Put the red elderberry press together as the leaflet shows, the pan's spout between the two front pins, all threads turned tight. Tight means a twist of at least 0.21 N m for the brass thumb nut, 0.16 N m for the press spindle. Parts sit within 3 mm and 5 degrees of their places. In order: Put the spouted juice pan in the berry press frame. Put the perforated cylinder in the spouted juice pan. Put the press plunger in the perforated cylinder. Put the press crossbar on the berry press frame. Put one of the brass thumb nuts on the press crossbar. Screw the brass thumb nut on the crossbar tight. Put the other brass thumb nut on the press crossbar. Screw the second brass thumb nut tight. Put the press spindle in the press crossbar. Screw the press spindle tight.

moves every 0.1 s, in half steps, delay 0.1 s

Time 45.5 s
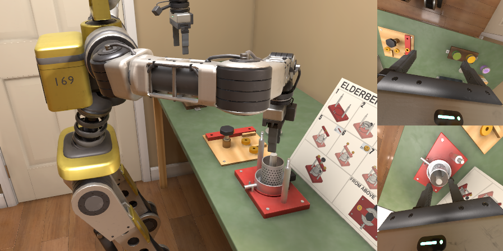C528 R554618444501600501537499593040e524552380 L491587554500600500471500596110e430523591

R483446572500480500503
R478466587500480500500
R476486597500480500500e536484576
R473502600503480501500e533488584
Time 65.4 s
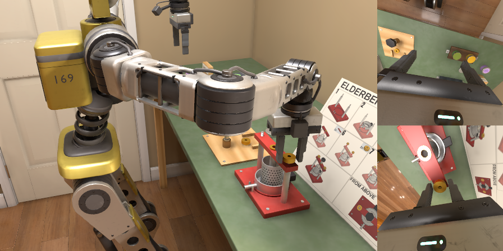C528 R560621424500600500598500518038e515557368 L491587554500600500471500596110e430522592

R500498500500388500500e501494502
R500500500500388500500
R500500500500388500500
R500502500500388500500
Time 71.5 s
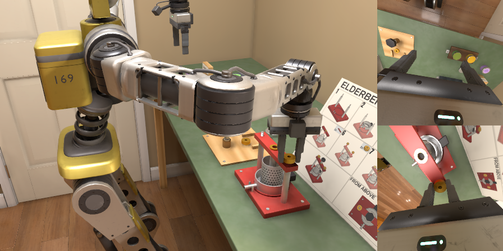C528 R560621424500600500599500485028e515557368 L491587554500600500471500596110e430522592

hold
hold
R500500500499500498510
hold
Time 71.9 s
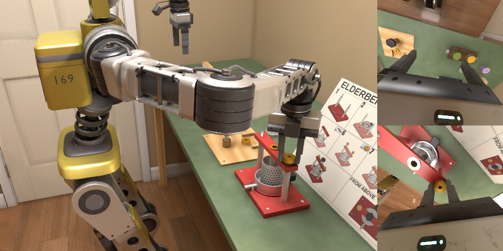C528 R560621424500600500594500466028e515557368 L491587554500600500471500596110e430522592

hold
hold
R499500498501492502500
R500500500501454502500
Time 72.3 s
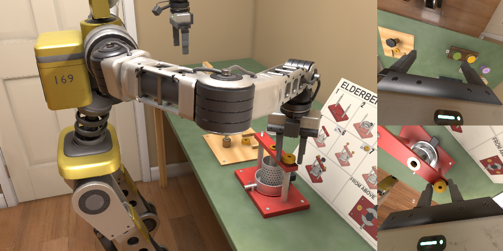C528 R560621424500600500595500468038e515557368 L491587554500600500471500596110e430522592

R500500500500412500500
R500500500499392498500
R500500500500388500500e501494502
R500502500498388501500
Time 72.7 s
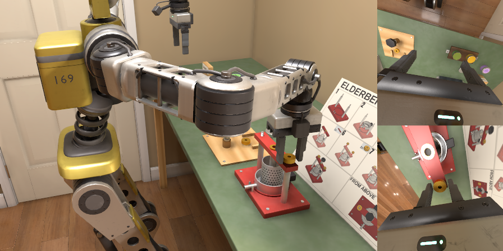C528 R560621424501600500596499528038e515558368 L491587554500600500471500596110e430522592

R500500500500388500500
R500500500500388500500
R500500500500388500500
R500500500500388500500e501496502
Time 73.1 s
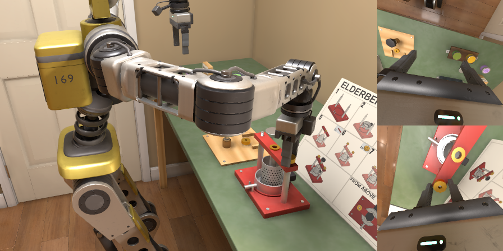C528 R560621424500600500545500590038e515558368 L491587554500600500471500596110e430522592

R500500500500388500500
R500498500500388500500
R500500500498388501500
R500500500500388500500
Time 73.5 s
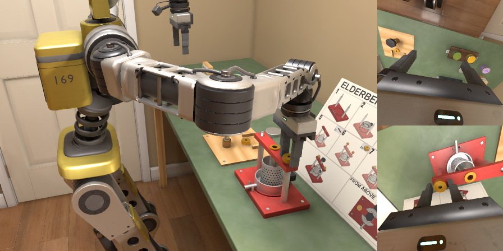C528 R560621424500600500465500594038e515557368 L491587554500600500471500596110e430523592

R500500500500388500500e501494502
R500502500500388500500
R501500502500388500500
R500500500500388500500
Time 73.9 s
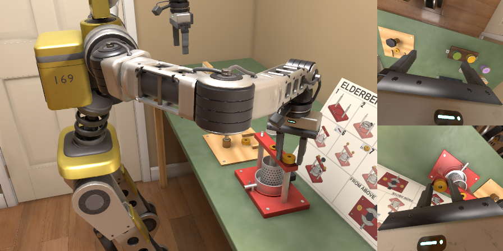C528 R560621424500600500404500528038e515557368 L491587554500600500471500596110e430522592

R500500500499388498500
R500500500499388498500e501496502
R500500500500388500500
R500500500500388500500
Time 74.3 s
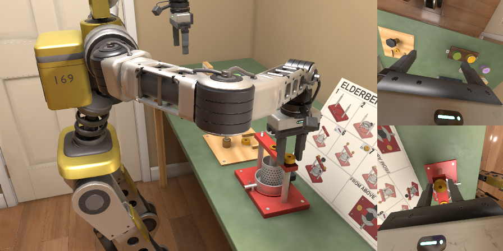C528 R560621424501600500409500458038e515558368 L491587554500600500471500596110e430522592

R499500498498388501500
R500500500500388500500
R500500500500388500500e501496502
R500500500500388500500
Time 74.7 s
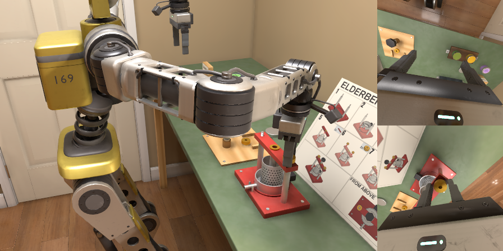C528 R560621424500600500469500405038e515558368 L491587554500600500471500596110e430522592

R500498500500388500500
R500500500500388500500
R500500500500396500500e501496502
R500500500500434500500
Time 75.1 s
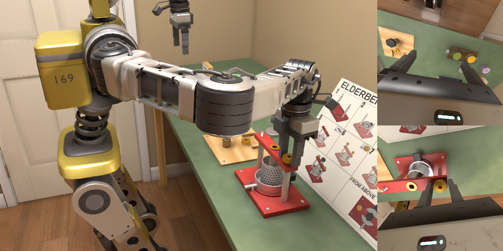C528 R560621424500600500548500412038e515558368 L491587554500600500471500596110e430522592

R500500500500474500500
hold
R500500500500500500462
hold
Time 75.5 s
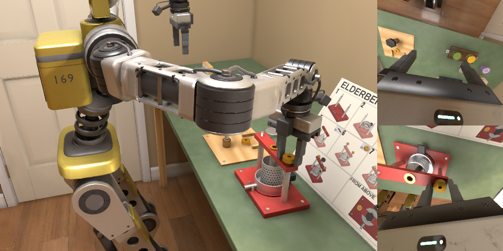C528 R560621424500600500565500424036e515557368 L491587554500600500471500596110e430522592

hold
hold
R500500500500508500500
R500500500500546500500
R500500500500588500500
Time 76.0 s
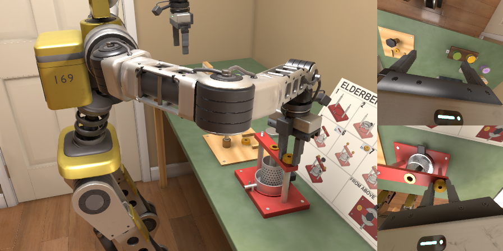C528 R560621424500600500564500423028e515557368 L491587554500600500471500596110e430522592

R500500500500608500500
R500500500500612500500e501496502
R500500500500612500500
R500500500500612500500
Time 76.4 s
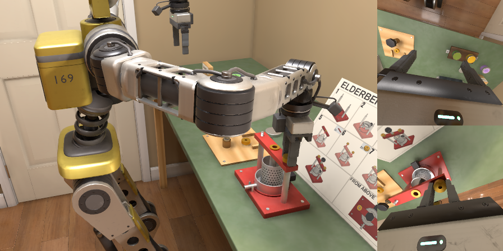C528 R560621424500600500497500400028e515558368 L491587554500600500471500596110e430522592

R500500500500612500500
R500500500500612500500
R500500500500612500500e501494502
R500500500500612500500
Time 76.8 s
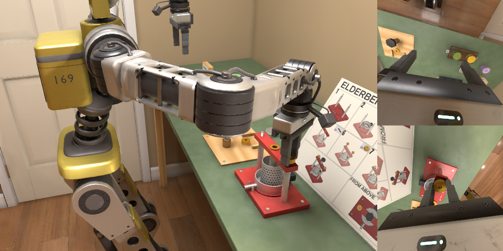C528 R560621424500600500425500434028e515558368 L491587554500600500471500596110e430522592

R500500500500612500500
R500500500500612500500
R500500500500614500500
R500500500500614500500e501496502
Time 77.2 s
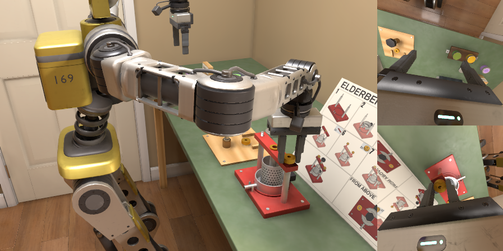C528 R560621424500600500400500510028e515558368 L491587554500600500471500596110e430522592

R500500500500612500500
R500500500500612500500
R500500500500612500500
R500500500500612500500e501494502
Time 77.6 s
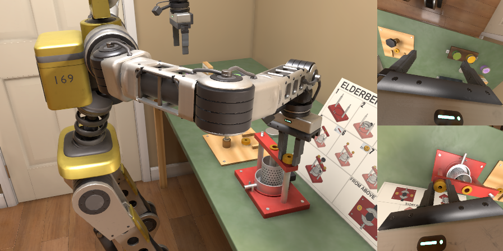C528 R560621424500600500440500580028e515558368 L491587554500600500471500596110e430522592

R502500499500612500500
R502500499500612500500
R502500499500612500500
R502500499500612500500
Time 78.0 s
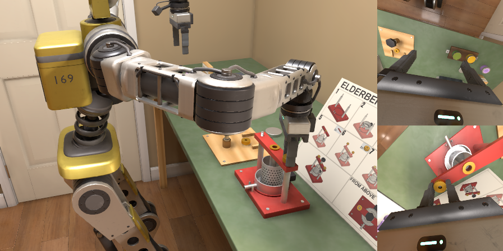C528 R560621424500600500517500598028e515557368 L491587554500600500471500596110e430522592

R502500499500612500500
R502500499500614500500e501494502
R502500499500614500500
R502500499500612500500
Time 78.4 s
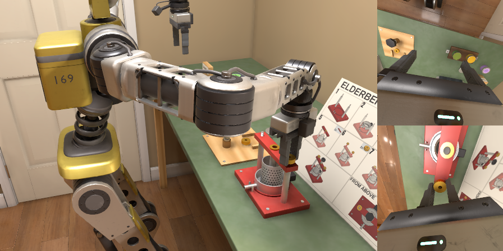C528 R560621424500600500584500554028e515557368 L491587554500600500471500596110e430522592

R502500499500612500500
R500500500500604500500
R500500500500566500500
R500500500500526500500
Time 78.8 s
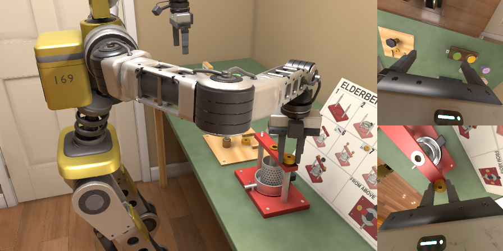C528 R560621424500600500597500477028e515558368 L491587554500600500471500596110e430522592

hold
hold
R500500500500500500510
hold
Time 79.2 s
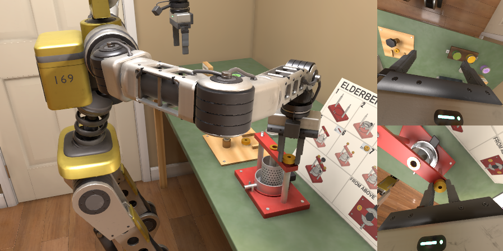C528 R560621424500600500594500466028e515558368 L491587554500600500471500596110e430522592

hold
hold
R500500500500492500500
R500500500500454500500e501492502
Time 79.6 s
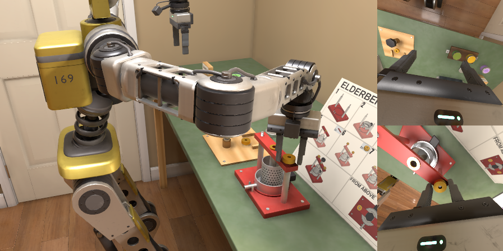C528 R560621424500600500594500467038e515558368 L491587554500600500471500596110e430522592

R500500500500412500500
R500500500500392500500
R500500500500388500500
R500500500500388500500
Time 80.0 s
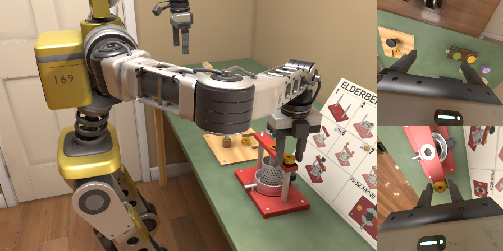C528 R560622424500600500596500528038e515557368 L491587554500600500471500596110e430522592

R500500500500388500500e501494502
R500500500500388500500
R500500500500388500500
R500500500500388500500
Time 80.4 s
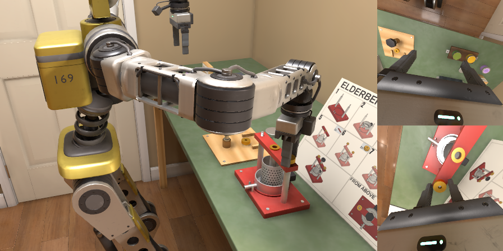C528 R560621424500600500545500590038e515557368 L491587554500600500471500596110e430522592

R500500500500388500500
R500500500500388500500e501496502
R500500500500388500500
R500500500500388500500
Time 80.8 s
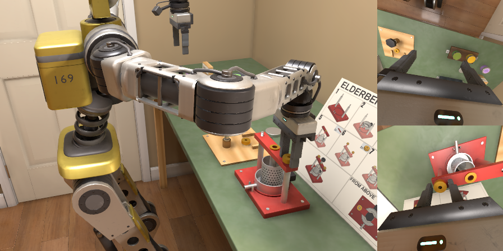C528 R560622424500600500465500594038e515558368 L491587554500600500471500596110e430522592

R500500500499388498500
R502500499499388498500
R500500500500388500500e501496502
R500500500498388501500
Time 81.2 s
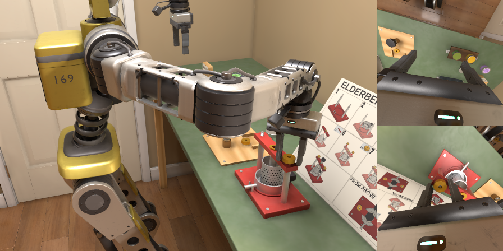C528 R560622424501600500407501538038e515558368 L491587554500600500471500596110e430522592

R500500500500388500500
R500500500500388500500
R500500500500388500500e501496502
R500500500500388500500
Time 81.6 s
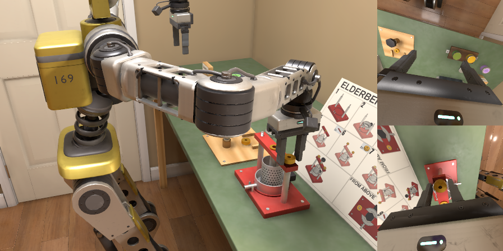C528 R560621424500600500409500458038e515558368 L491587554500600500471500596110e430522592

R500500500500388500500
R499500498500388500500
R500500500500388500500
R500500500500388500500e501496502
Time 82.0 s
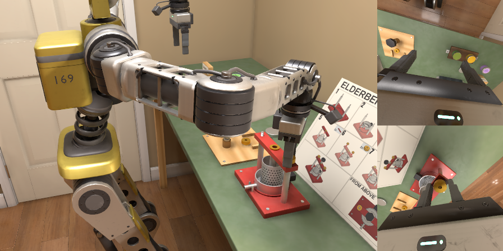C528 R560621424500600500469500405038e515558368 L491587554500600500471500596110e430522592

R500500500500388500500
R501500502499388498500
R500500500499394498500
R500500500500432500500
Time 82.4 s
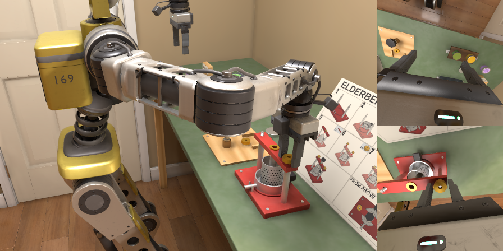C528 R560622424501600500548500412038e515558368 L491587554500600500471500596110e430522592

hold
hold
R500500500500500500462
hold
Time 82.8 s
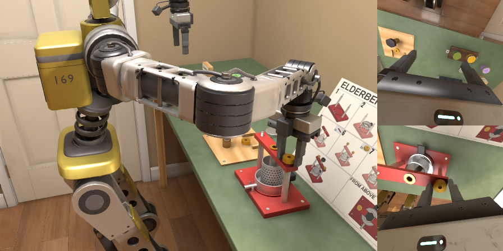C528 R560622424500600500565500424033e515558368 L491587554500600500471500596110e430522592

hold
hold
R500500500500508500500
R500500500500546500500e501492502
R500500500500588500500
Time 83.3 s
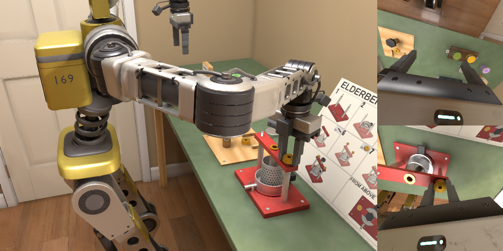C528 R560622424500600500564500423028e515558368 L491587554500600500471500596110e430522592

R500500500500608500500
R500500500500610500500
R500500500500612500500
R500500500500612500500e501494502
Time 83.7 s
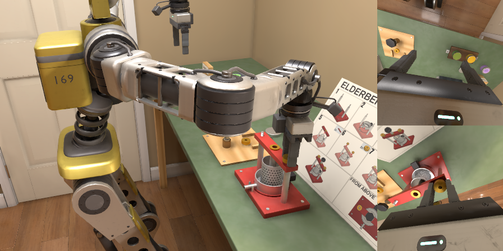C528 R560622424500600500488500401028e515558368 L491587554500600500471500596110e430522592

R500500500500612500500
R500500500500612500500
R500500500500612500500
R500500500500612500500
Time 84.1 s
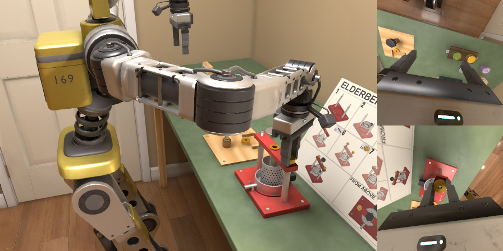C528 R560622424500600500425500434028e515558368 L491587554500600500471500596110e430522592

R500500500500614500500e501494502
R501500502500614500500
R501500502500612500500
R501500502500612500500
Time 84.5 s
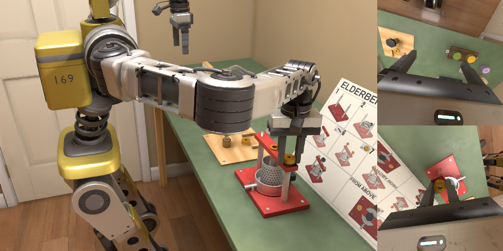C528 R560622424500600500401500510028e515557368 L491587554500600500471500596110e430522592

R501500502500612500500
R501500502500612500500e500498500
R503500501499612498500
R503500501499612498500
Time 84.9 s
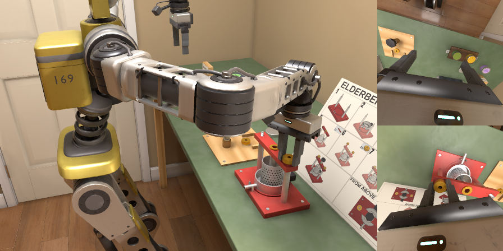C528 R560622424500600500440500580028e515558368 L491587554500600500471500596110e430522592

R502500499500612500500
R502500499500612500500e501498502
R502500499499612498500
R502500499499612498500
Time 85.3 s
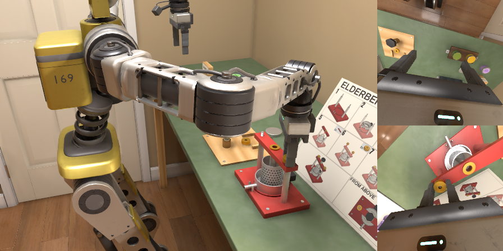C528 R560622424500600500517500599028e515558368 L491587554500600500471500596110e430522592

R502500499500612500500e501496502
R502500499500614500500
R502500499500614500500
R502500499500612500500
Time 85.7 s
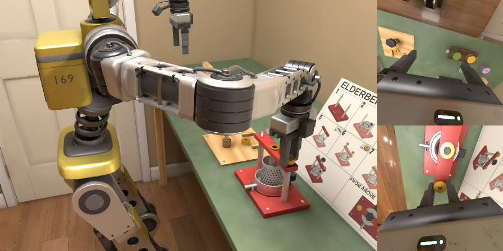C528 R560622424500600500584500554028e515557368 L491587554500600500471500596110e430522592

R502500499500612500500
R502500499500604500500e501494502
R502500499500566500500
R500500500500526500500
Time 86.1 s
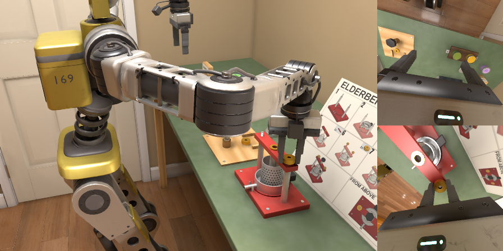C528 R560622424500600500596500471028e515557368 L491587554500600500471500596110e430522592

hold
hold
R500500500500500500510
hold
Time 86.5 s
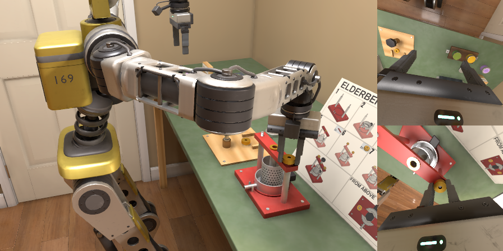C528 R560622424500600500594500466028e515557368 L491587554500600500471500596110e430522592

hold
hold
R500500500500492500500
R500500500500454500500
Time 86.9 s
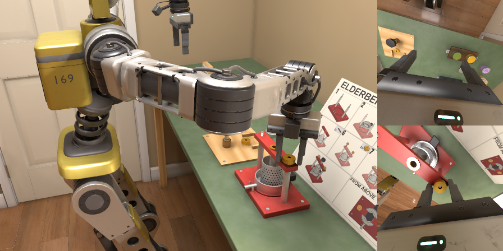C528 R560622424500600500594500467038e515557368 L491587554500600500471500596110e430522592

R500500500500412500500
R500500500500392500500
R500500500500390500500
R500500500500390500500e501494502
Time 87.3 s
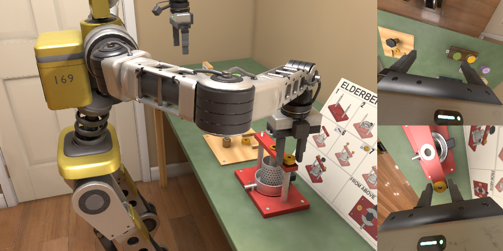C528 R560622424500600500596500528038e515558368 L491587554500600500471500596110e430522592

R500500500500388500500
R500500500500388500500
R500500500500388500500
R500500500500388500500
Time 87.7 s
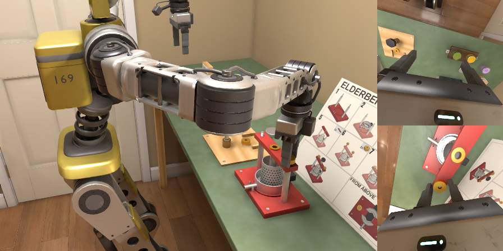C528 R560622424500600500545500589038e515557368 L491587554500600500471500596110e430522592

R500500500500388500500e501496502
R500500500500388500500
R500498500500390500500
R499500498500390500500
